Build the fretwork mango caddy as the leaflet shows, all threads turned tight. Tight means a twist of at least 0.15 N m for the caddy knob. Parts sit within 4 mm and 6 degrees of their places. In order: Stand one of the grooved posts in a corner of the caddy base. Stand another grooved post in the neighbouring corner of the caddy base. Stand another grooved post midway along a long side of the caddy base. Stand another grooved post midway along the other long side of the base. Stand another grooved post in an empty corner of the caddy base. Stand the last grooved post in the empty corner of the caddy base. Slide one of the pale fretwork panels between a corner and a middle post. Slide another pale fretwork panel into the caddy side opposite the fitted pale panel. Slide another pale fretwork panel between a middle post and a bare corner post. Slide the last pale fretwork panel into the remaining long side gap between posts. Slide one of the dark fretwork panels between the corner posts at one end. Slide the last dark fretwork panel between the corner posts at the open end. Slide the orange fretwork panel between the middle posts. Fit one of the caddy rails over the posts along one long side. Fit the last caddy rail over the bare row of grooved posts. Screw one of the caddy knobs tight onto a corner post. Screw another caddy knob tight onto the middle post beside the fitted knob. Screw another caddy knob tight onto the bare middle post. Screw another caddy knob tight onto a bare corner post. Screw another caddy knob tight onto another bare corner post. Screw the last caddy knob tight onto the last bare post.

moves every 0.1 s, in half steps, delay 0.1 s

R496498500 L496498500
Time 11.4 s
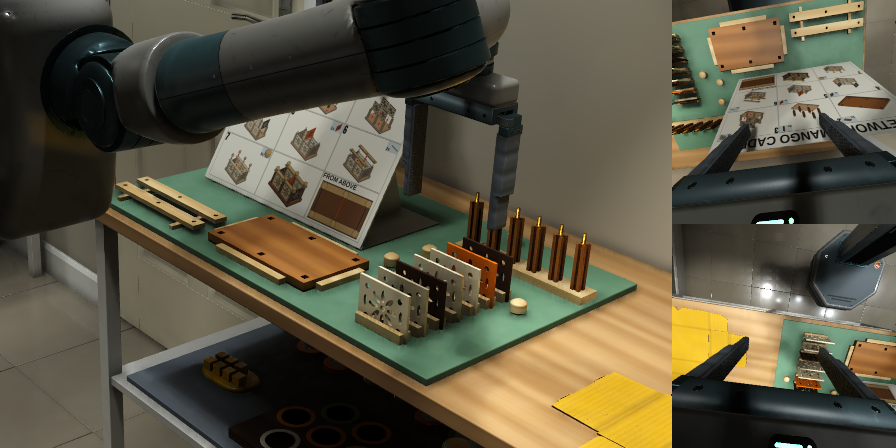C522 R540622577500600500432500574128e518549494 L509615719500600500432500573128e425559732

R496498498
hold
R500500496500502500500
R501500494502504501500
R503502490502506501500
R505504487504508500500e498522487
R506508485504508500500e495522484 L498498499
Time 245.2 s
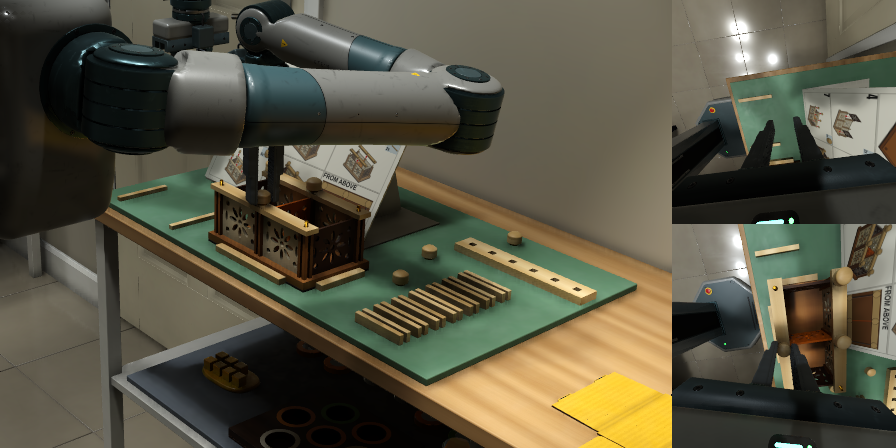C522 R477653656500600500594500533024e542598604 L440644730500600500574500567036e359567755

R499500497501656498500
R499500497500654500500
R499500497500654500500
R499500497500656500500
R499500497500656500500
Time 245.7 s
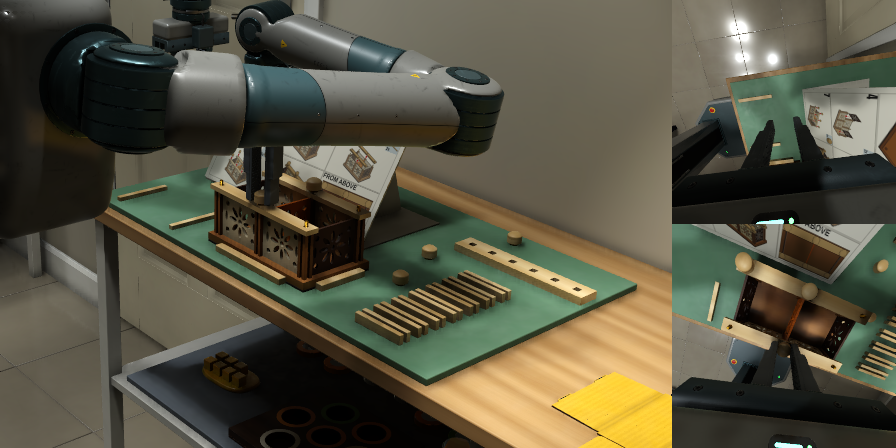C522 R477653656500600500569500427024e542599604 L440644730500600500574500567036e359567755

R499500497500656500500e501502498
R499500497500654500500
R499500497500648500500
R499500497500608500500
R499500497500564500500
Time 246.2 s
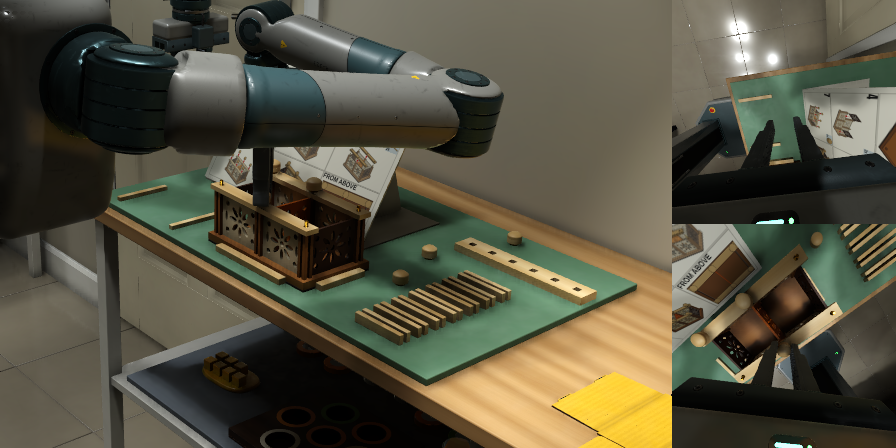C522 R477653656500600500484500401024e542599604 L440644730500600500574500567036e359567755

hold
hold
hold
hold
R499500497500500500510
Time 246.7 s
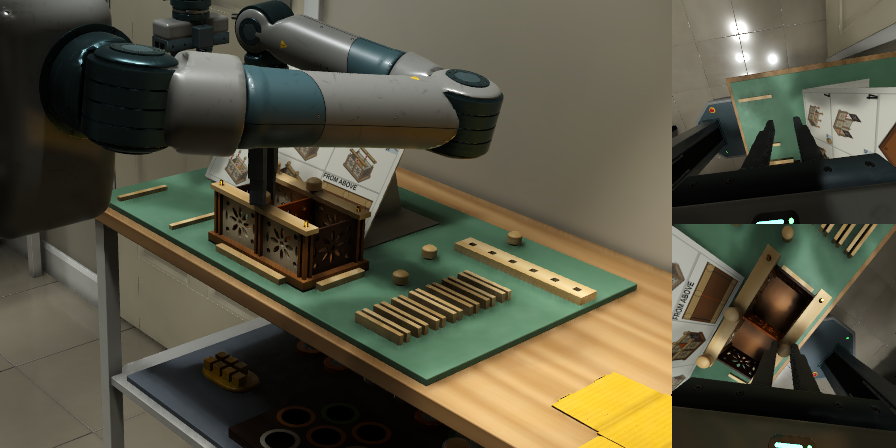C522 R477653656500600500465500406024e542599604 L440644730500600500574500567036e359567755

R499500497500500500507
R499500497500492500500
R499498497500452500500
R499498497500408500500
R499498497500372500500
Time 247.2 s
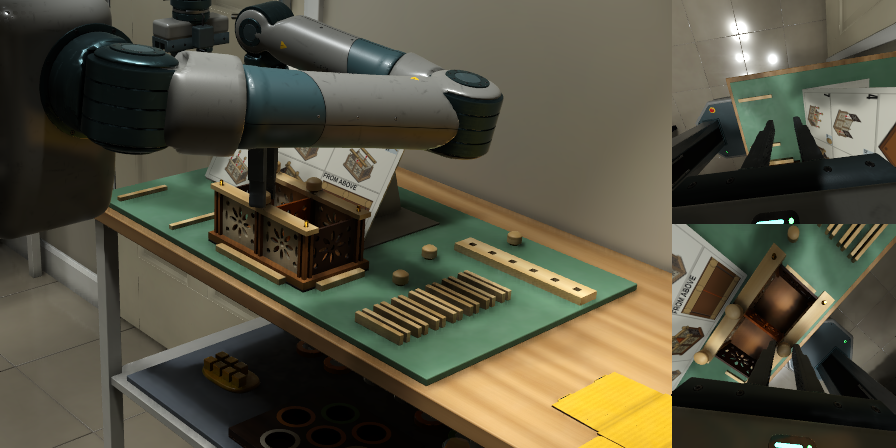C522 R477654656500600500476500403031e542599604 L440644730500600500574500567036e359567755

R499498497500354500500
R499498497500348500500
R499498497500346500500e505492496
R501498498500346500500
R501498498500346500500
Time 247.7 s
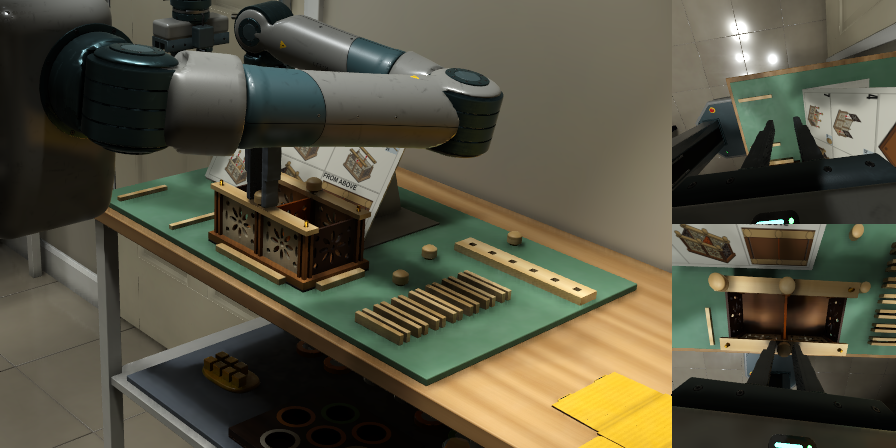C522 R476654656501600500567499426031e542599604 L440644730500600500574500567036e359567755

R499498497500344500500
R499498497500344500500
R499498497500344500500
R499498497499346502500
R499500497499346502500e502494496
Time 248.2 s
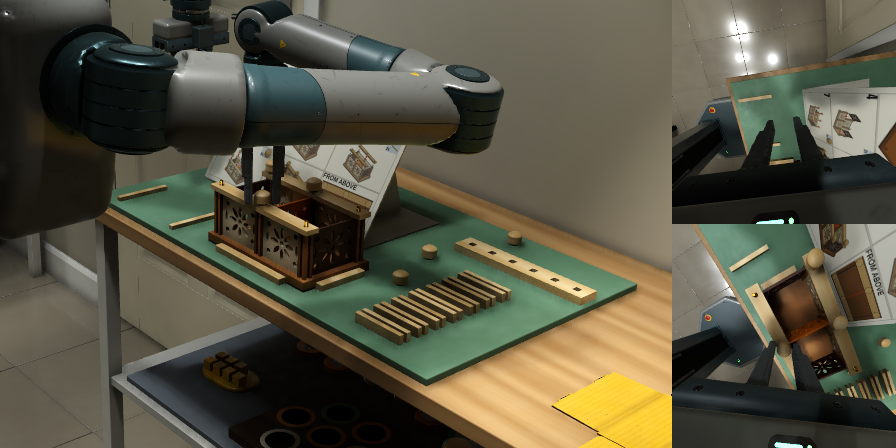C522 R476654656501600500595499531031e542598604 L440644730500600500574500567036e359567755

R499500497500346500500
R501500498500344500500
R501498498500344500500
R501498498500344500500
R499498497500346500500
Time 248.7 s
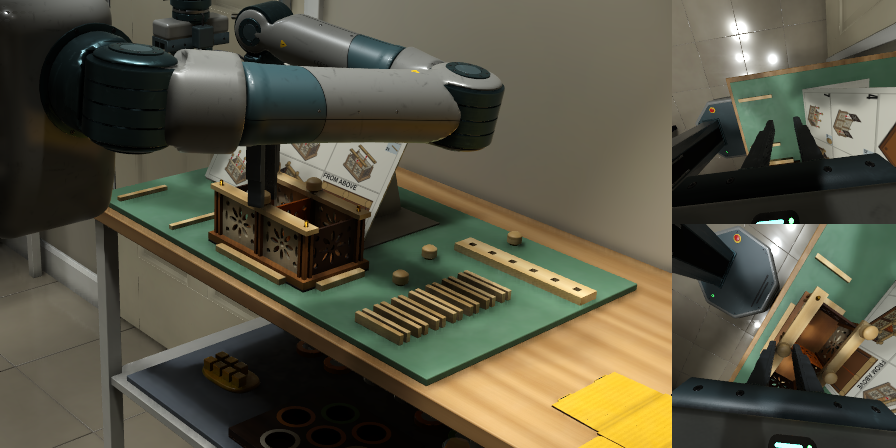C522 R477654656501600500531500595031e542597604 L440644730500600500574500567036e359567755

R499498497500346500500
R499498497500344500500
R499498497500344500500
R499498497500344500500e501494498
R499498497500346500500
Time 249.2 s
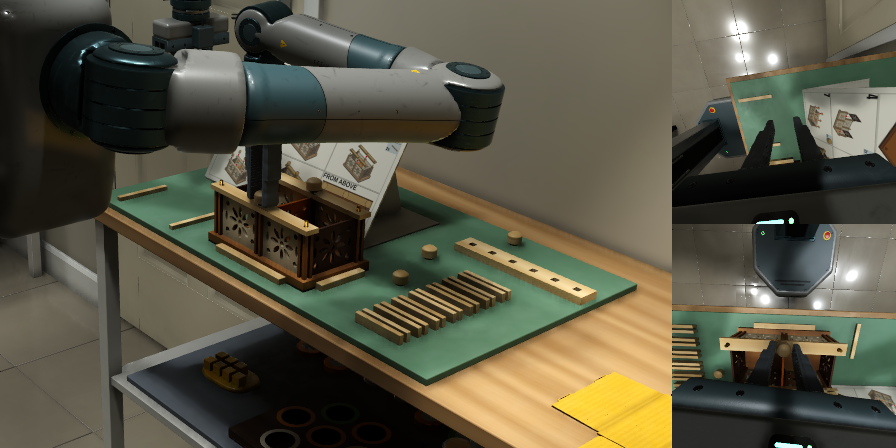C522 R477654656500600500426500567031e542597604 L440644730500600500574500567036e359567755

R499498497500346500500
R499498497500346500500
R499498497500344500500
R501498498500344500500
R501498498500352500500
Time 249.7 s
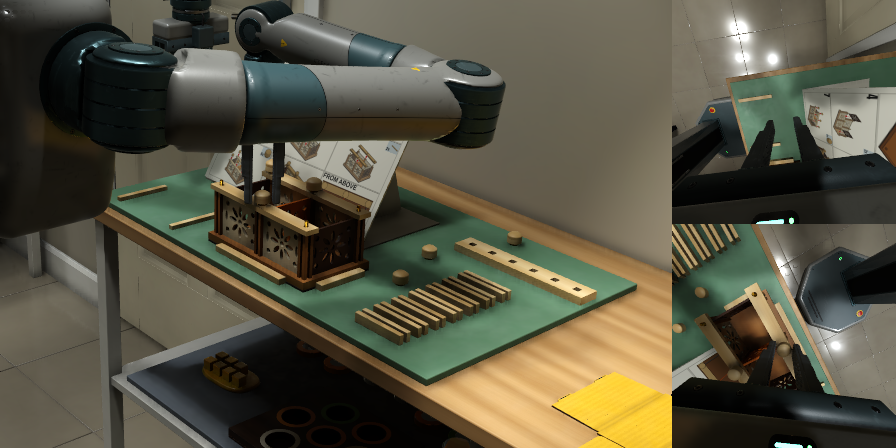C522 R476654656500600500402500479031e542596604 L440644730500600500574500567036e359567755

R501498498500392500500
R499498497500436500500
hold
R499498497501490498469
hold
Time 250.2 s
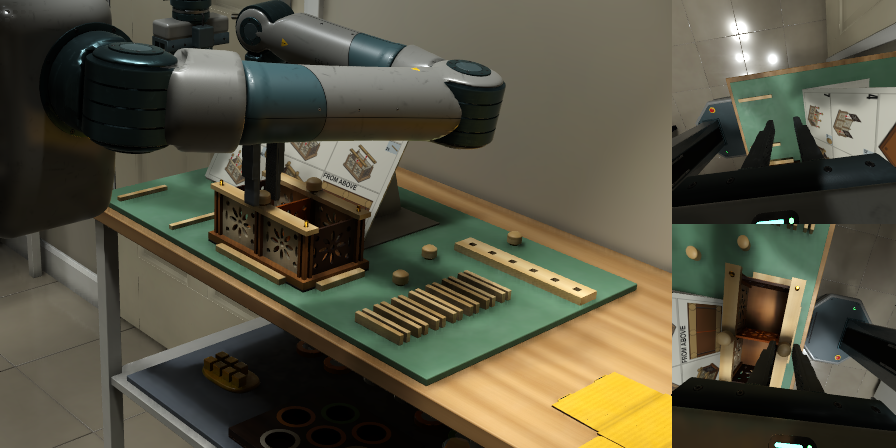C522 R476653656500600500430500429031e542596604 L440644730500600500574500567036e359567755

hold
hold
R499500497500508500500
R499500497500548500500e505496496
R499500497500592500500
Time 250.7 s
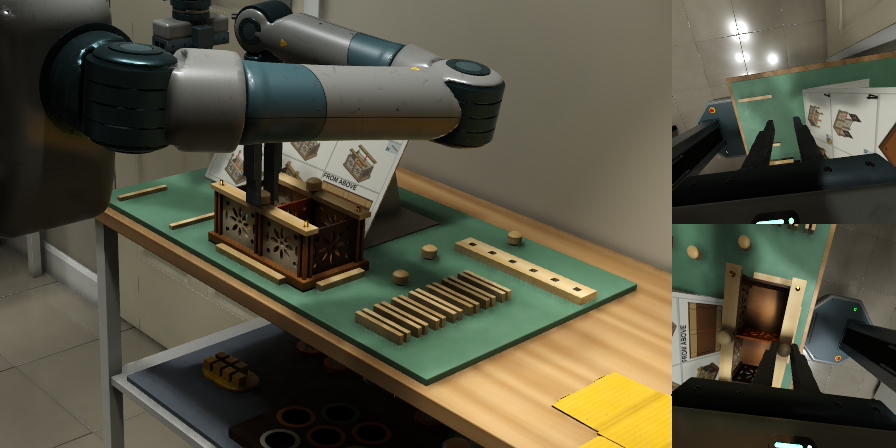C522 R476653656500600500429500430024e542596604 L440644730500600500574500567036e359567755

R501500498500628500500
R501500498500644500500
R499500497500652500500
R499500497500654500500
R499500497500656500500
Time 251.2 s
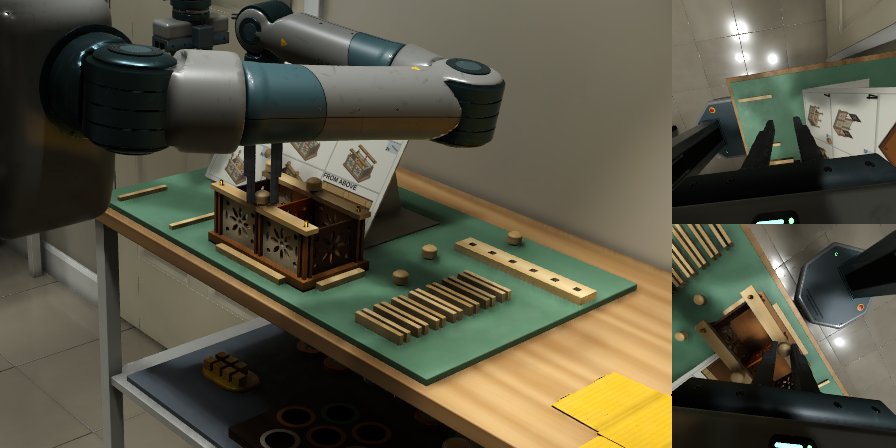C522 R477653656500600500400500508024e542596604 L440644730500600500574500567036e359567755

R499500497500656500500
R499500497500656500500
R499500497500654500500e501498498
R499500497500654500500
R499500497500654500500
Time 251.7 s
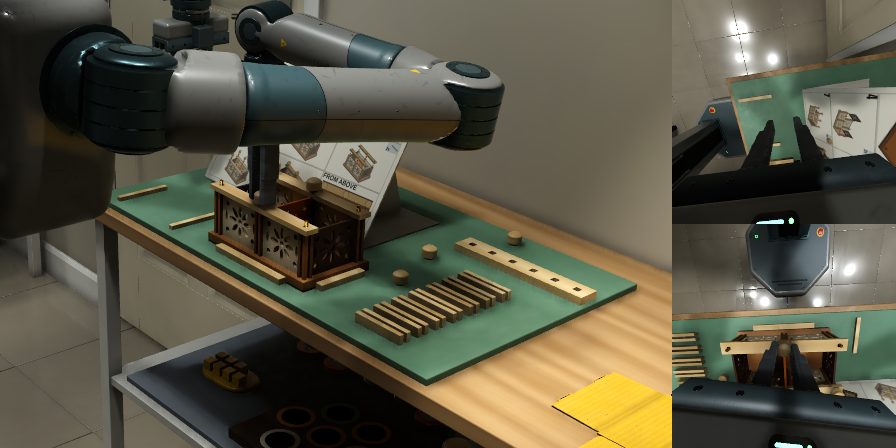C522 R477654656500600500457501590024e542597604 L440644730500600500574500567036e359567755

R499500497502656501500
R499500497502656501500
R499500497500656500500
R499500497500656500500
R499500497500656500500
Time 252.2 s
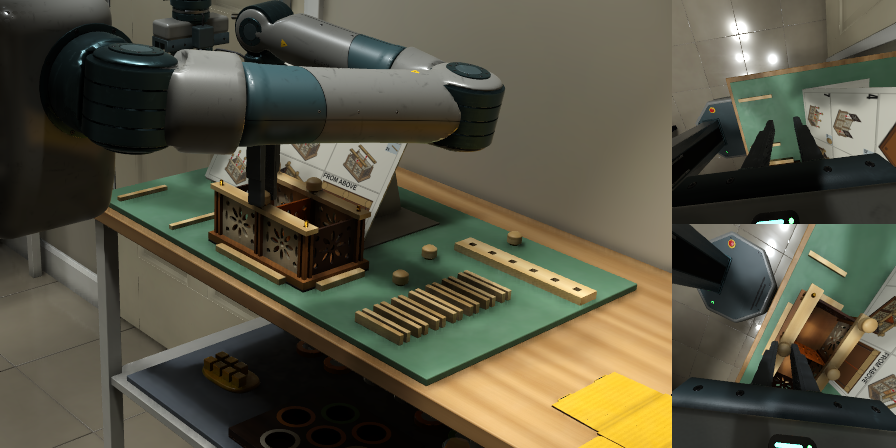C522 R477654656500600500557500582024e542597604 L440644730500600500574500567036e359567755

R499500497500654500500
R499500497500654500500
R499500497500654500500e502504496
R499500497500656500500
R499500497501656498500
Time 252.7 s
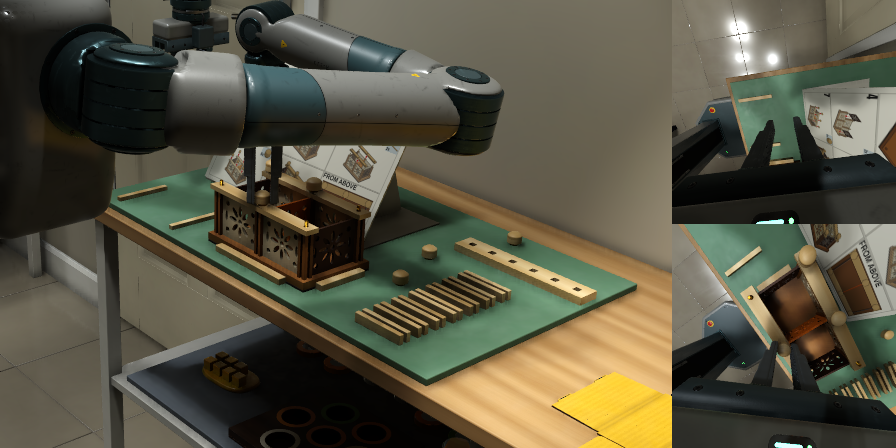C522 R477654656500600500598500482024e542598604 L440644730500600500574500567036e359567755

R499500497501656498500
R499500497500656500500
R499500497500656500500
R501500498500656500500
R499500497500654500500
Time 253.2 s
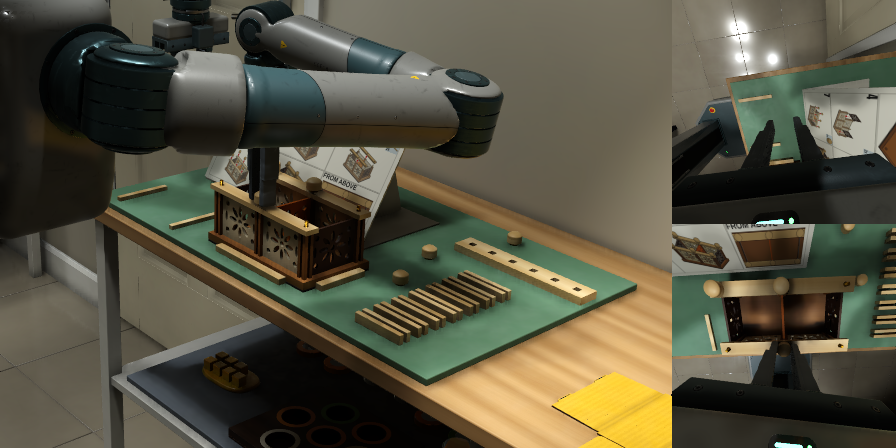C522 R476654656500600500543500410024e542599604 L440644730500600500574500567036e359567755

R499500497500646500500e501500498
R499500497500608500500
R499500497500564500500
hold
hold
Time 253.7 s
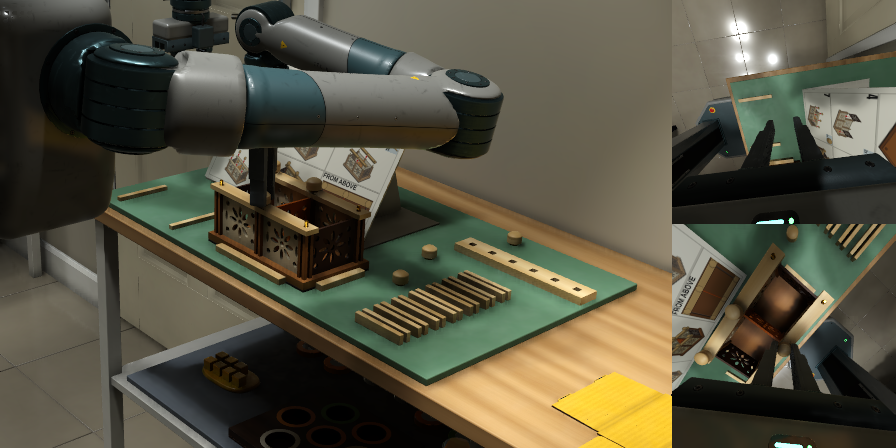C522 R476654656500600500467500406024e542599604 L440644730500600500574500567036e359567755

hold
hold
R499500497500500500510
R499500497500500500507
hold
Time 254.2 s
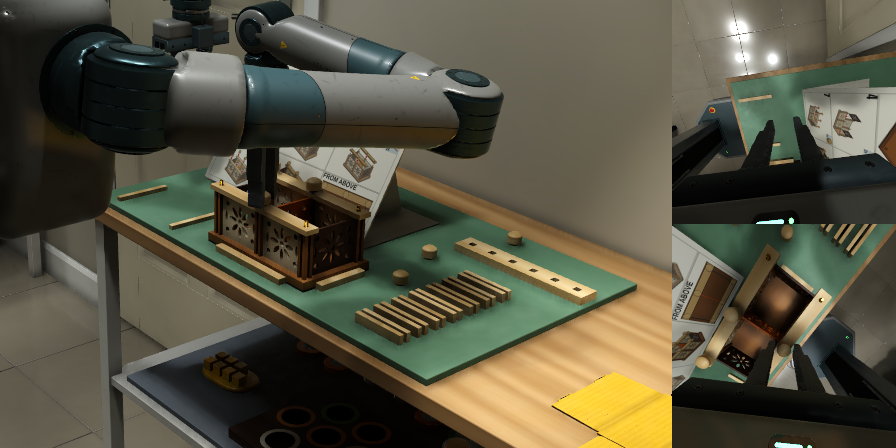C522 R476654656500600500465500406034e542599604 L440644730500600500574500567036e359567755

hold
R501498498500492500500
R501498498500458500500
R501498498500418500500
R499498497500388500500
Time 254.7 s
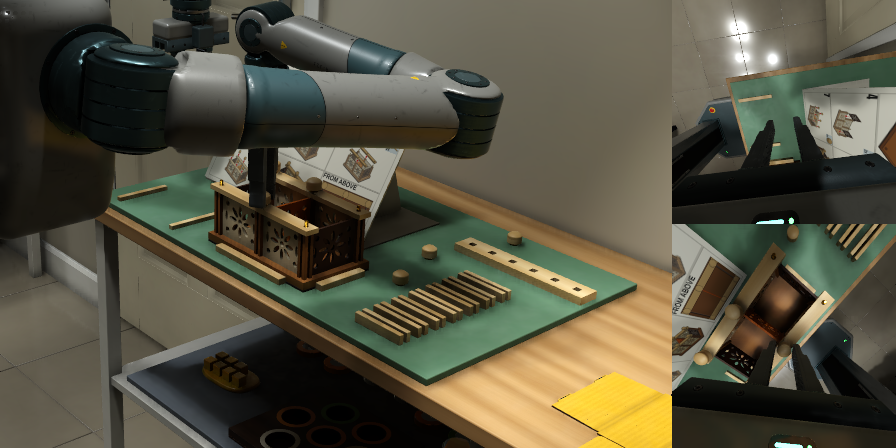C522 R477654656500600499482500402031e542599604 L440644730500600500574500567036e359567755

R499498497500372500500
R499498497502366501500
R499498497502364501500
R499498497502364501500
R499498497500364500500
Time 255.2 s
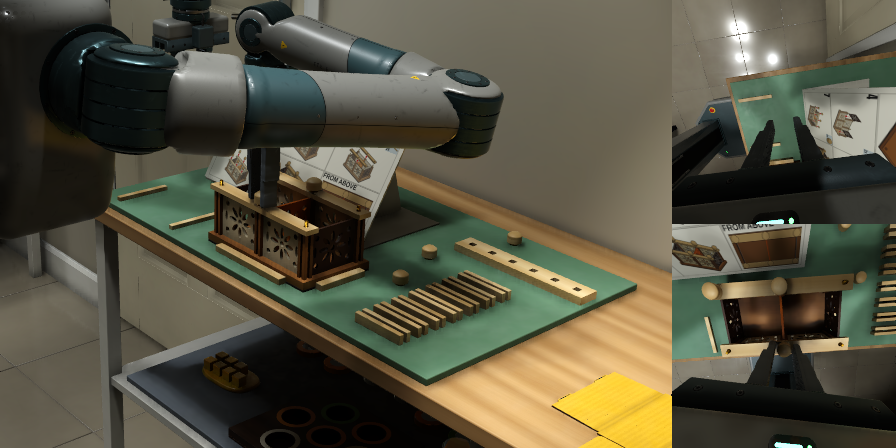C522 R477654656500600500557500418031e542599604 L440644730500600500574500567036e359567755

R499498497500364500500e500494500
R499496497500364500500
R499496497500364500500
R499498497500364500500
R501498498500364500500
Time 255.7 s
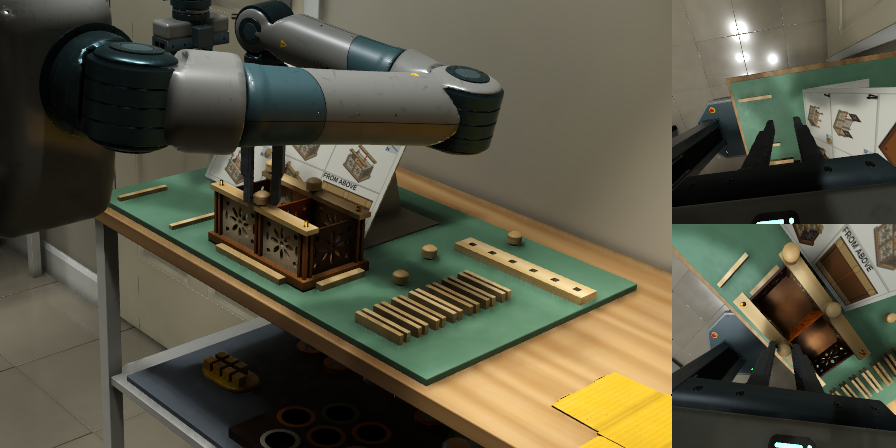C522 R476653656500600500600500496031e542598604 L440644730500600500574500567036e359567755

R501498498500370500500
R501498498500404500500
R499498497500444500500
hold
R499498497500492500469
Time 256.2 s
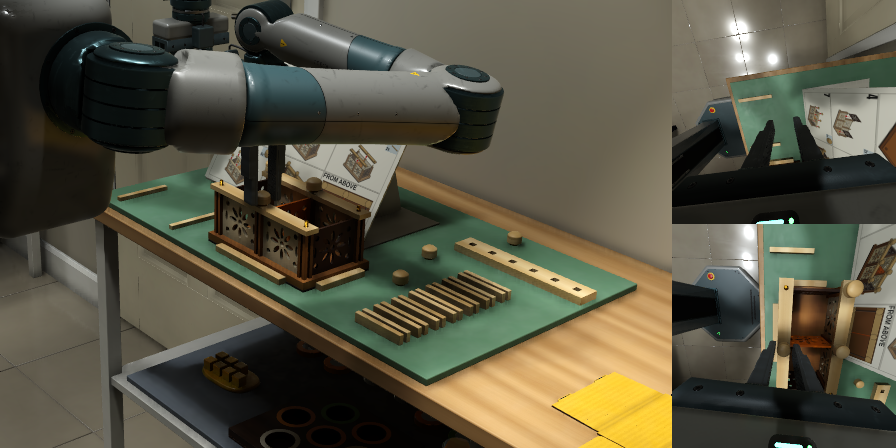C522 R477653656501600500580500559031e542598604 L440644730500600500574500567036e359567755

hold
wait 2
R499500497502498501500
R499500497502482501500
R500500496500468500500e505496494
R499502497500470500500
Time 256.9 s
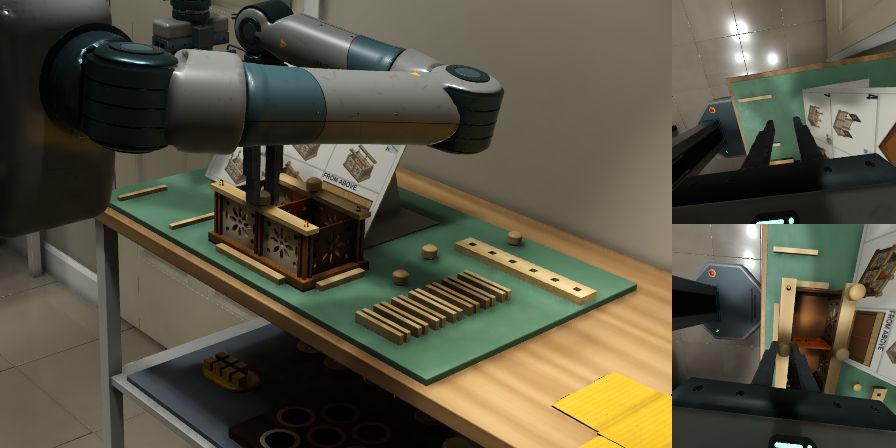C522 R477653656500600500578500563024e542598604 L440644730500600500574500567036e359567755

R499506497500482500500
R499506497500506500500
R499506497500532500500
R501506498500564500500
R501506498500592500500
